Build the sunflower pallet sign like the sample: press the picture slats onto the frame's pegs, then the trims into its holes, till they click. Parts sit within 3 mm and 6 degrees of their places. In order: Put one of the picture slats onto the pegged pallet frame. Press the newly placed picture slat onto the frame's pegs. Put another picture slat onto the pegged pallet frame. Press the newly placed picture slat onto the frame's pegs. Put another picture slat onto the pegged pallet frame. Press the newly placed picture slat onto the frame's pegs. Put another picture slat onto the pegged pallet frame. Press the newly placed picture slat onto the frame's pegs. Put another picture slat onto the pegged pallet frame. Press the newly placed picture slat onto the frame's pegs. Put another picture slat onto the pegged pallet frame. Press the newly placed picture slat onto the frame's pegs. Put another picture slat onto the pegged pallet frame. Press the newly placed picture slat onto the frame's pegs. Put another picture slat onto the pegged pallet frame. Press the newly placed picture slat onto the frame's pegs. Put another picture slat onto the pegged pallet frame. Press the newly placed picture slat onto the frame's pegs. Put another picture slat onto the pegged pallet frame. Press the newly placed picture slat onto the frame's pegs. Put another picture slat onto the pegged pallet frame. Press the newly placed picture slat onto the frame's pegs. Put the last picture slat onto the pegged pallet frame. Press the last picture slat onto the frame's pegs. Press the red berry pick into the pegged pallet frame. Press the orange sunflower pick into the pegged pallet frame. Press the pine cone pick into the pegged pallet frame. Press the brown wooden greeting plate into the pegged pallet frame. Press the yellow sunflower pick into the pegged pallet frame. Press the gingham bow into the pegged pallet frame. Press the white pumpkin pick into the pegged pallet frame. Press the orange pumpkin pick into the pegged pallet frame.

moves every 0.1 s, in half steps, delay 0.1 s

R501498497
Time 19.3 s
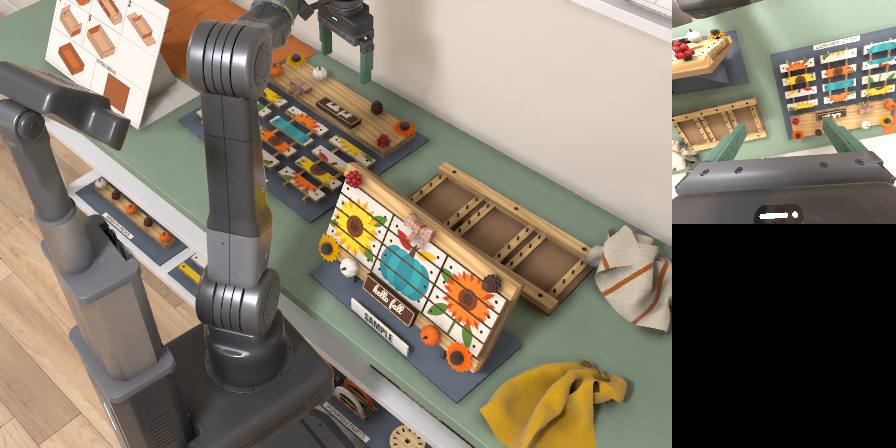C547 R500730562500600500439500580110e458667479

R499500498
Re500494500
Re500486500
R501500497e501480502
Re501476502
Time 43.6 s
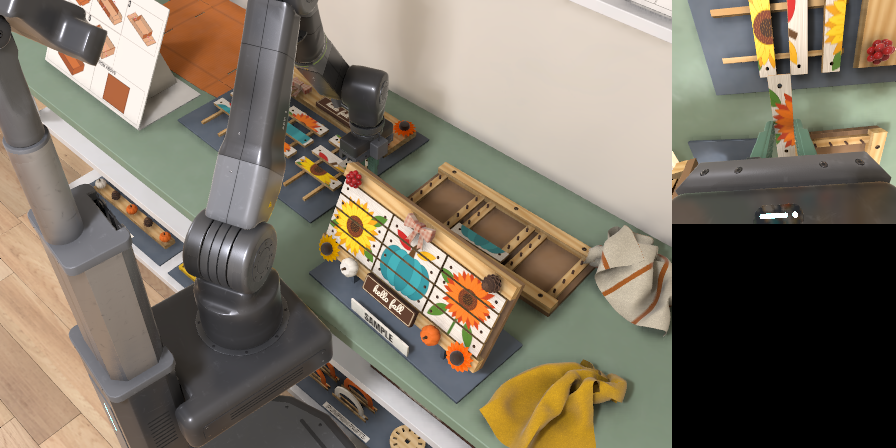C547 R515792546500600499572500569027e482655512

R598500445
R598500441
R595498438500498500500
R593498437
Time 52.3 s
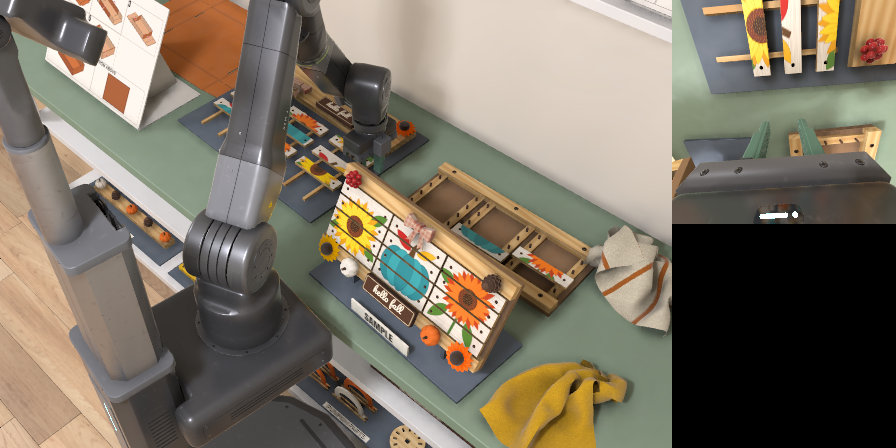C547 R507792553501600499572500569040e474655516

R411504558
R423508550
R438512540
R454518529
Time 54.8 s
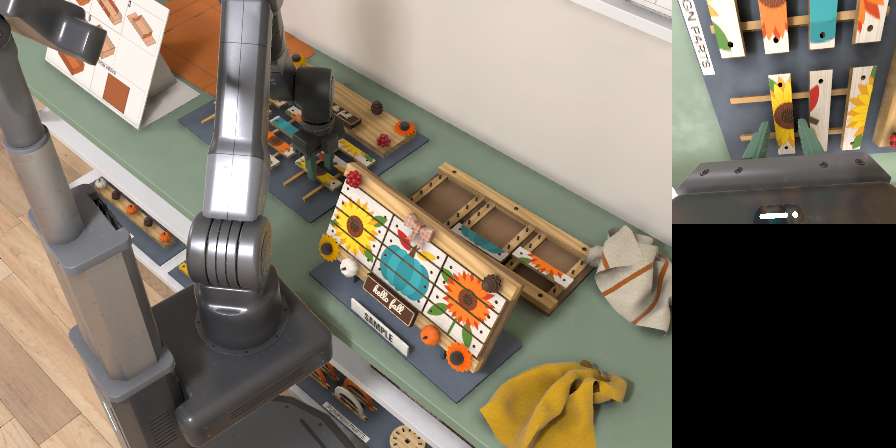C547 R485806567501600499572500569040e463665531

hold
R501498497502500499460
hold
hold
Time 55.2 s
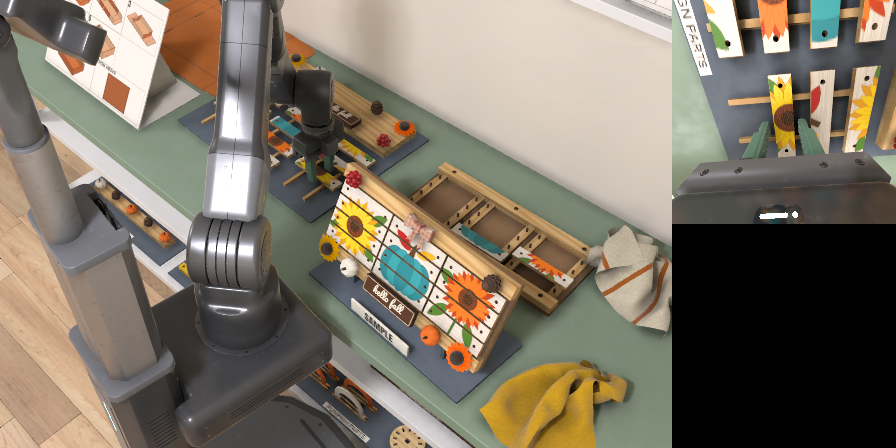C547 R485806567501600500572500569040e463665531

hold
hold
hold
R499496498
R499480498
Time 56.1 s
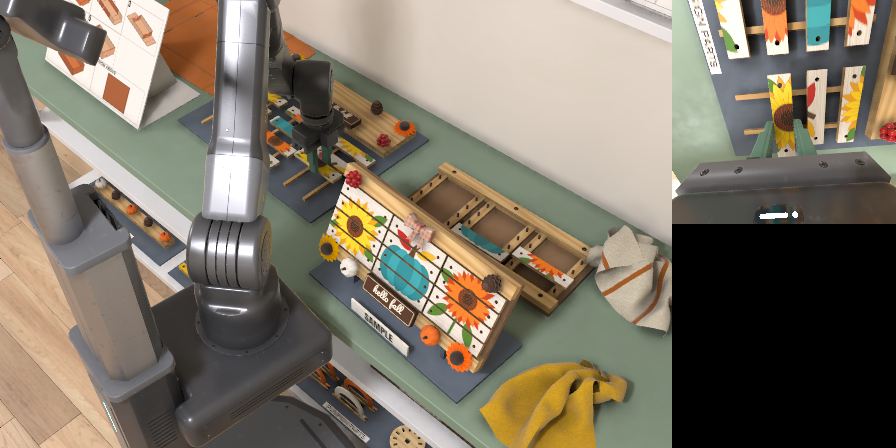C547 R485798567501600500572499569027e462660526

R499492498
hold
hold
R516486492
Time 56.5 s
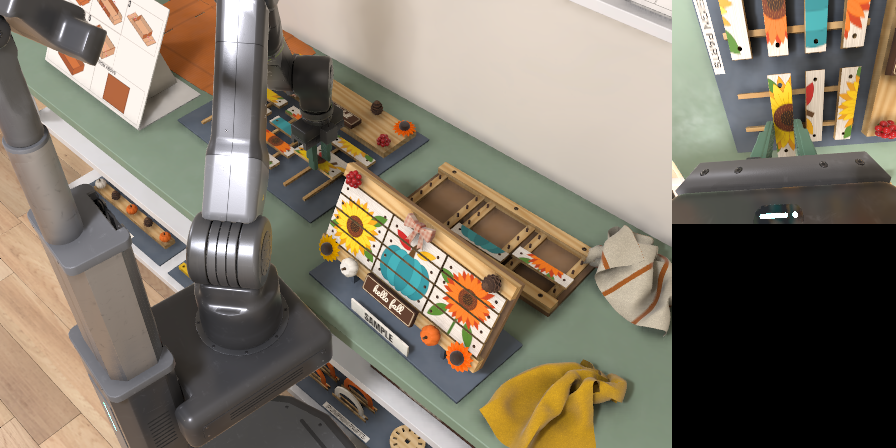C547 R485798567501600500572499569027e462659525

R535474484
R560472471
R581480462
R593488459500498500500
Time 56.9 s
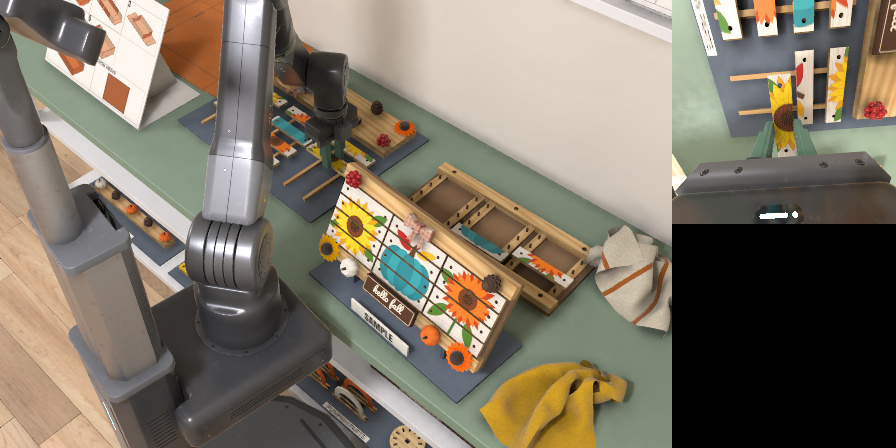C547 R497793562501600500572499569027e469656520

R597496458
R599498457499498498500
R599498454
R598498455499498498500
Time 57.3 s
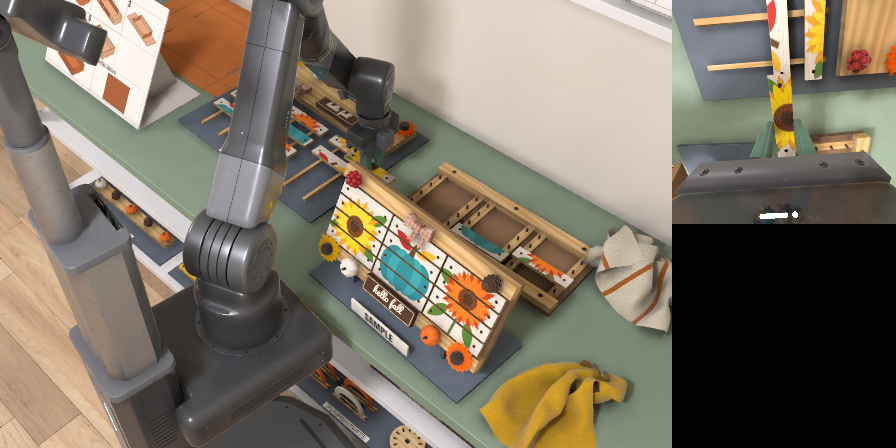C547 R519792553501600500571500570027e481657516

R598500455
R596504456500498500500
R591508460500498500500
R572512468
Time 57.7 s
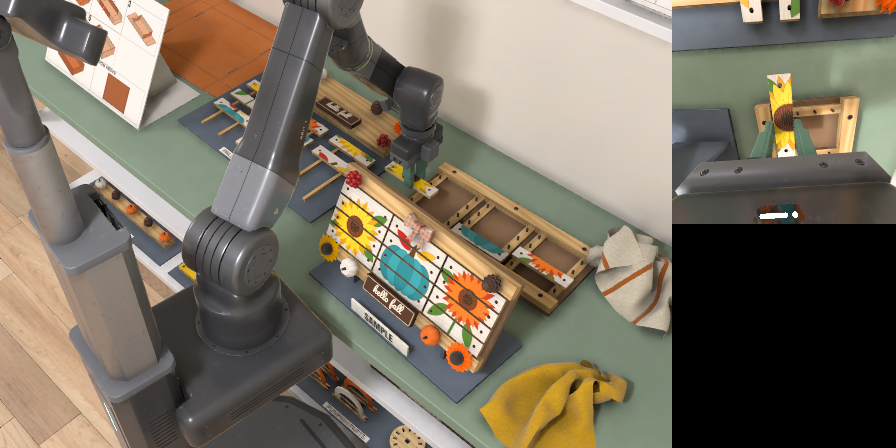C547 R540793544500600500570500571027e495660512

R551514475
R536518482
R528522488
R516522492
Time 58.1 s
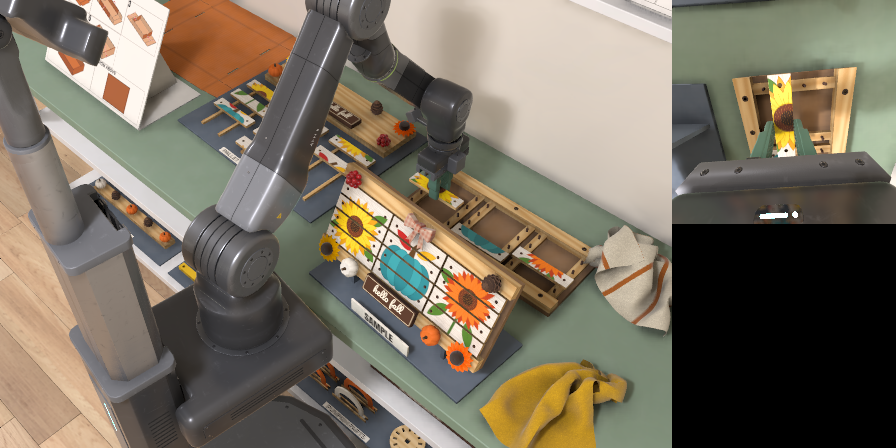C547 R549798541500600499570500571027e502664512

R507516496
R501508497
R499504498
hold
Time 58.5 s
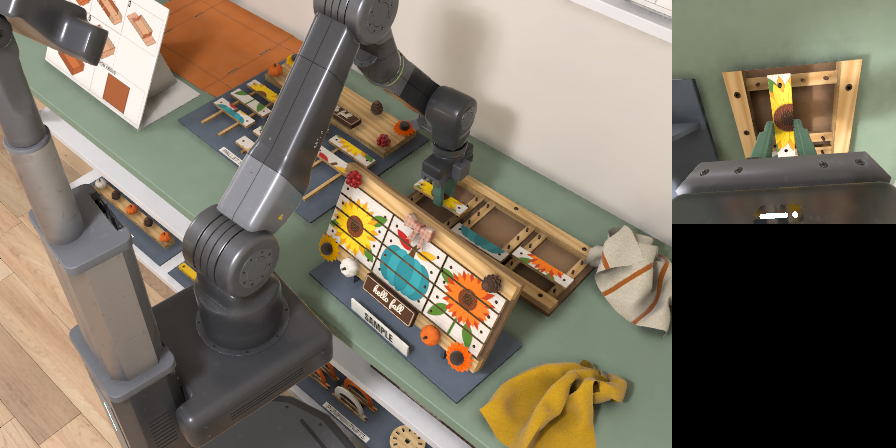C547 R550800540501600499570500571027e503666513

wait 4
R497498499
hold
hold
hold
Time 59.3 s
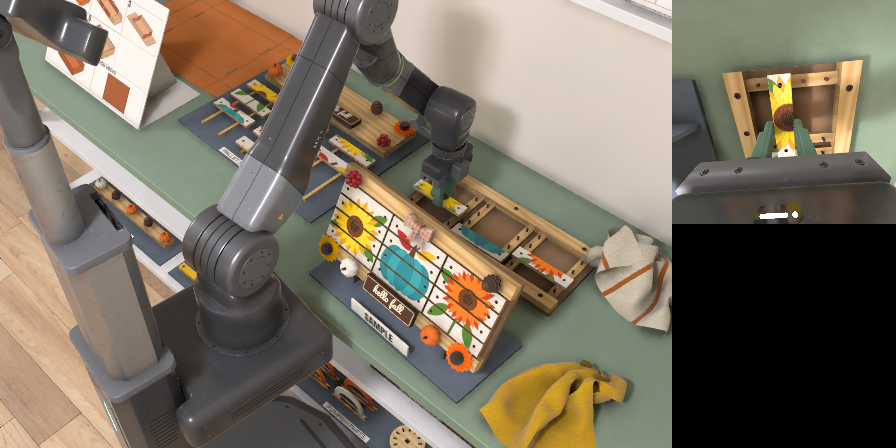C547 R550800540501600499570500571027e503666513

R500506500
R500514500
R500514500
R499510498
R499506498
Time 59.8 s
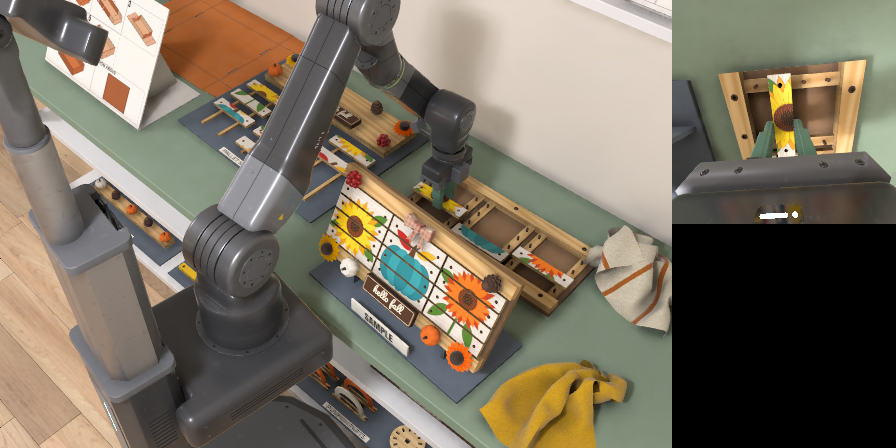C547 R550803540500600499570500571027e504668515

hold
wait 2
R499498498500500500510
R499498498500500500507
hold
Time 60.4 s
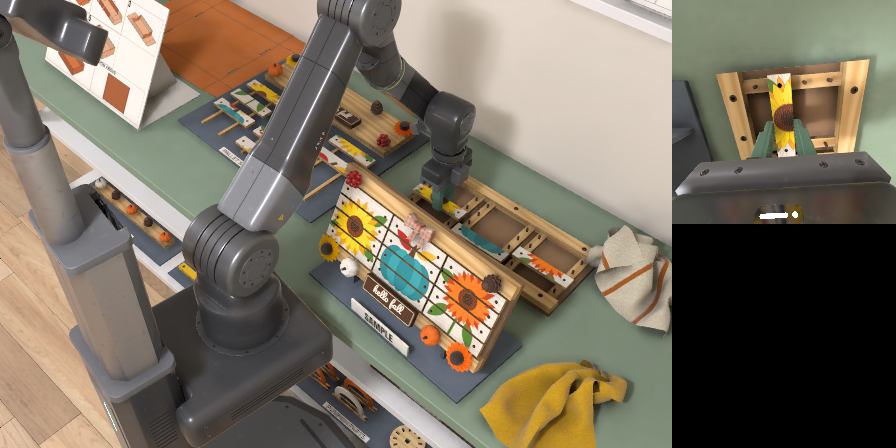C547 R550804540501600499570500571027e504668515

hold
R497494499
R496488501
R496486501502500499480
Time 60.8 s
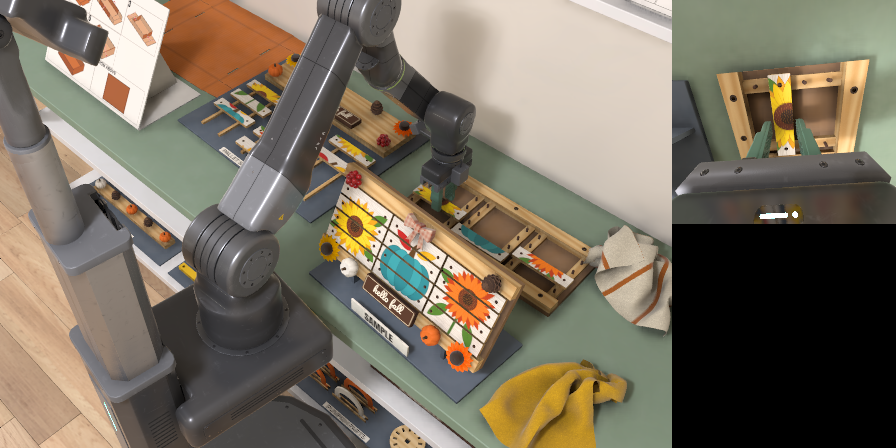C547 R550803541501600499570500571034e504667515

hold
hold
hold
R499502498
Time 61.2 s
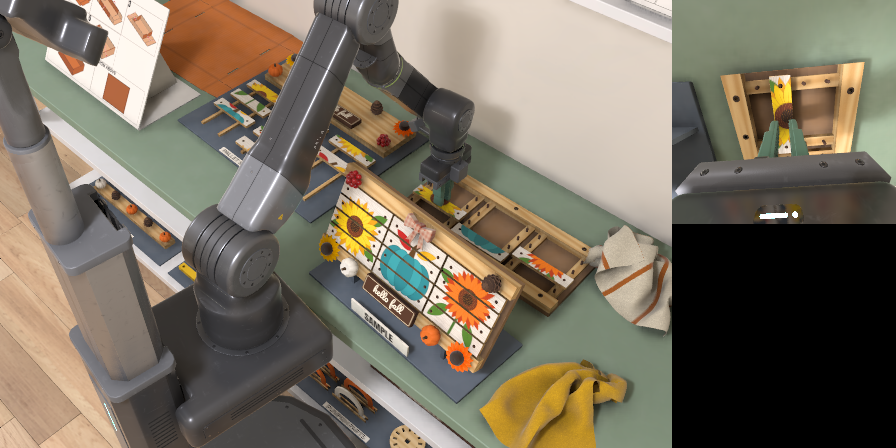C547 R549802541501600500570499571014e503667514

R499510498
R499516498
R499518498
R499520498
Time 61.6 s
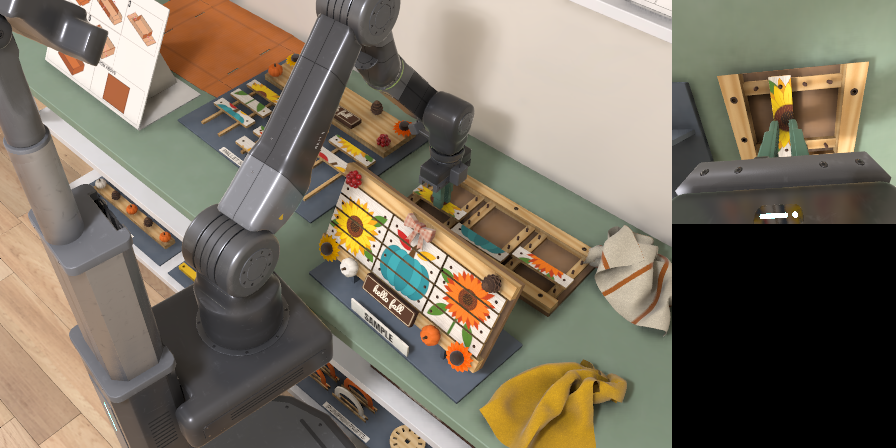C547 R549803541501600500570499571014e504668515

R499526498
R499528498
hold
hold
R499514498
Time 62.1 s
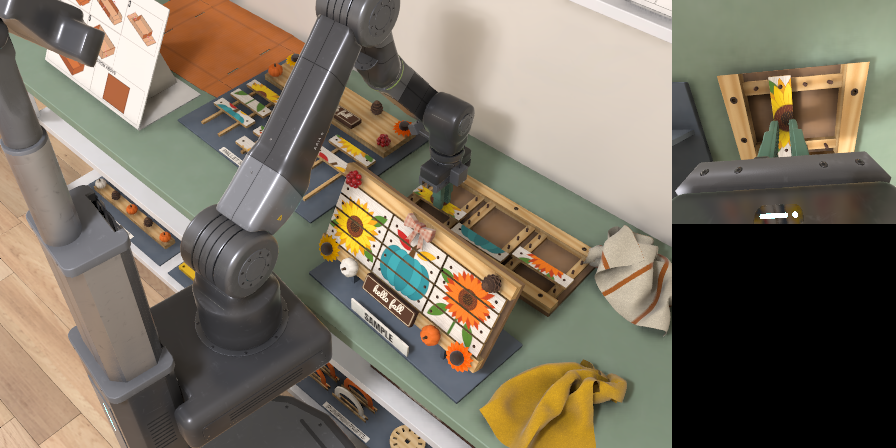C547 R549804541501600500570499571014e505668515

R499496498
R497476499
R494454502500500500526
R481450508
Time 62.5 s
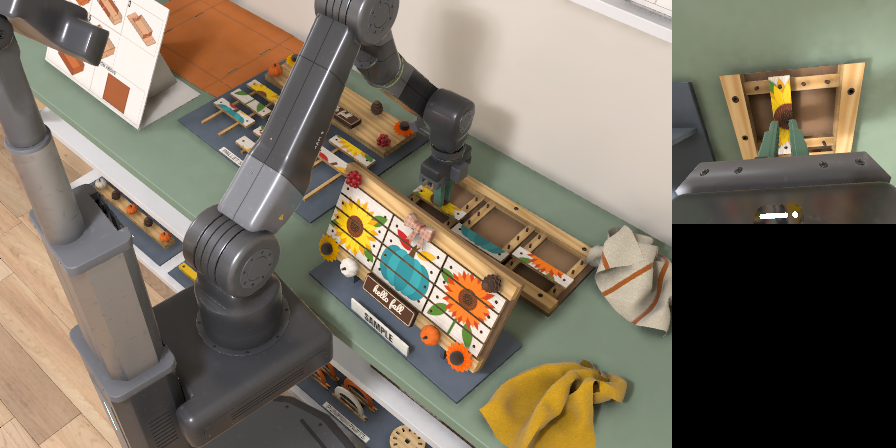C547 R549799541500600500570500571014e502665513

R467458520
R446470534
R428480547500502500500
R413490554
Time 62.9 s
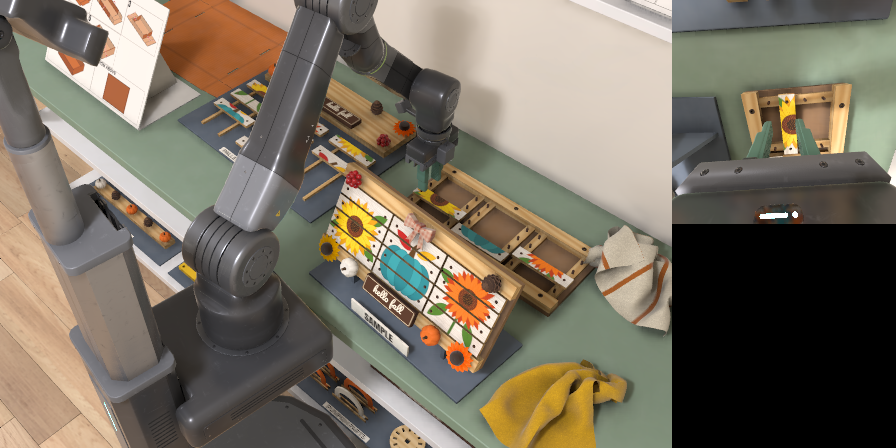C547 R538792548501600500571500571040e493660514

R407496558500502500500
R405498560
R408498560500502500500
R408500560
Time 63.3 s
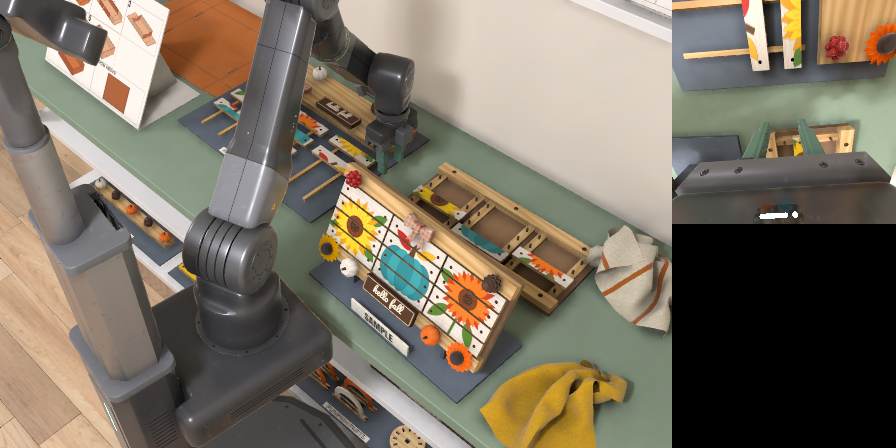C547 R515792563501600499572500570040e480659520

R408504557501502502500
R417508552
R431512544503502501500
R446518532
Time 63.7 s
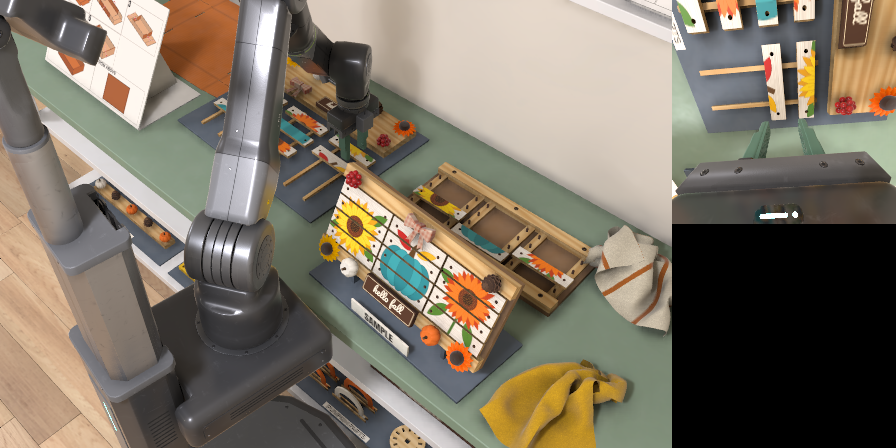C547 R500794573501600499573500569040e470661526

R461522521
R479520512
R491516504
R497510499500500500500
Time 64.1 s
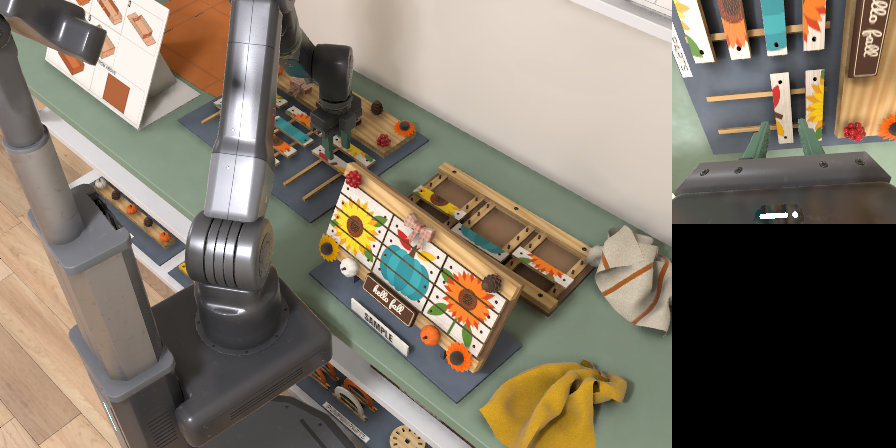C547 R494798576501600500573500569040e467664530

R499504498
hold
R501500497
hold
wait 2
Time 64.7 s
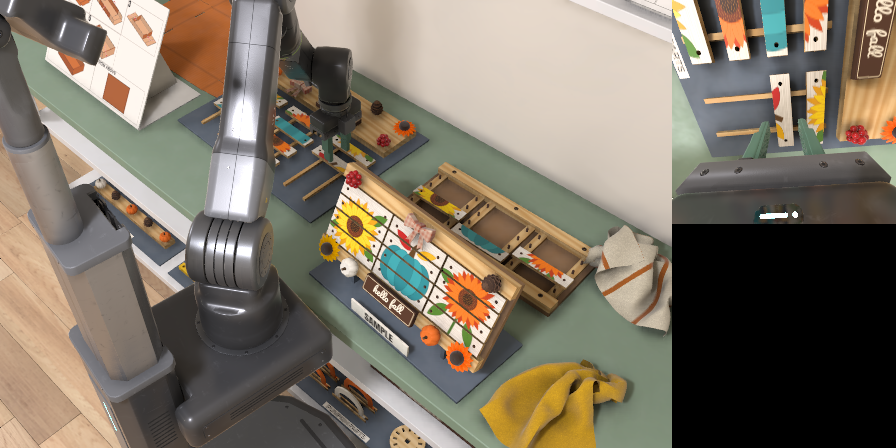C547 R494799576501600499573500569040e467665530

hold
hold
R501498497
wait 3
R501520497
R499538498
R499534498
R499518498
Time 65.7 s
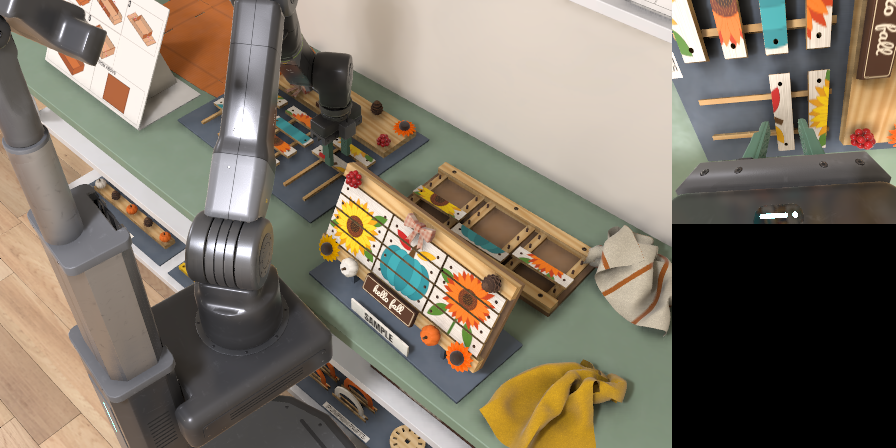C547 R494805576501600499573500569040e468668534

R499508496
hold
hold
R499498498500500500460
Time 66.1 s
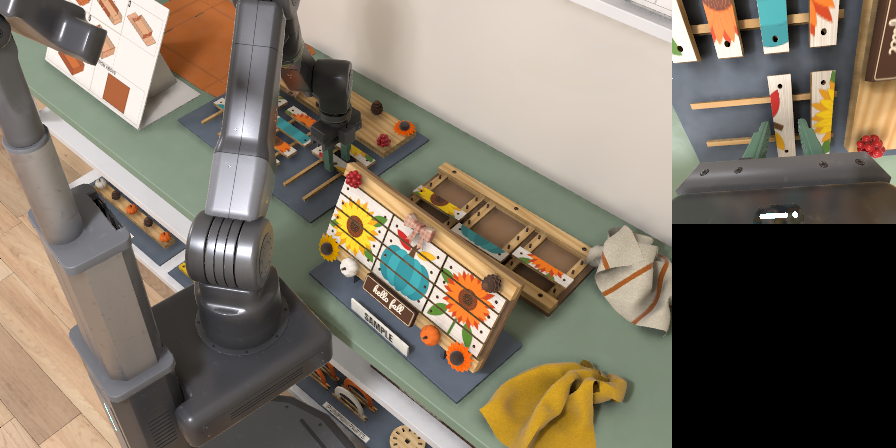C547 R494806576501600499573500569040e468669534

hold
hold
R501498497
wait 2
R499494498
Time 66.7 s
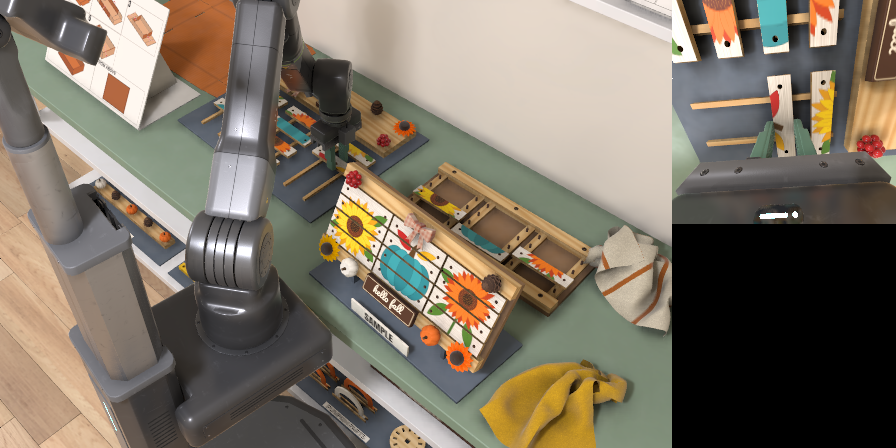C547 R494806576501600499573500569027e468669534

R499478498
R501462497
R501458497
R501464497
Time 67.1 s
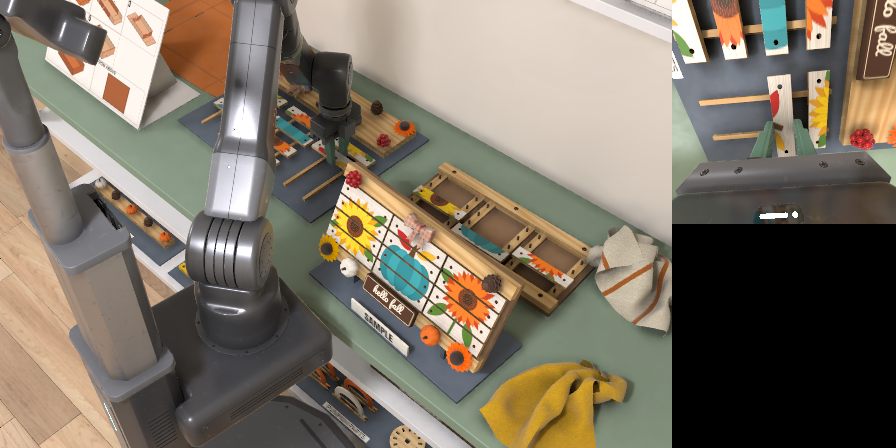C547 R494800576501600500573500569027e467665531

R499478498
hold
hold
hold
